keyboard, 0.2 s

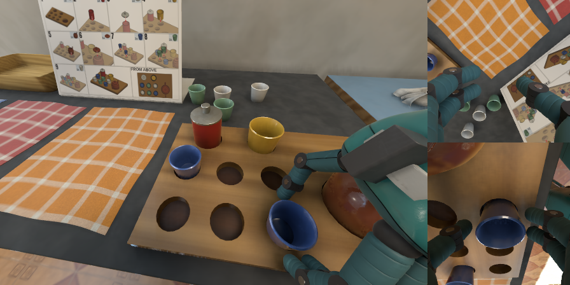R 95 185 50, -29 96 3, -10 0 -99, 58, tips 0 -38 146, 12 36 147, -12 38 146. L -231 -45 274, 0 100 2, -61 -1 79, 38, tips 0 28 146, 12 -27 147, -12 -27 147. Base. Head 9 46. Camera 1035, 0 72 70, 100 0 0

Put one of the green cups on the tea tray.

R> z5 middle 0 -1 0
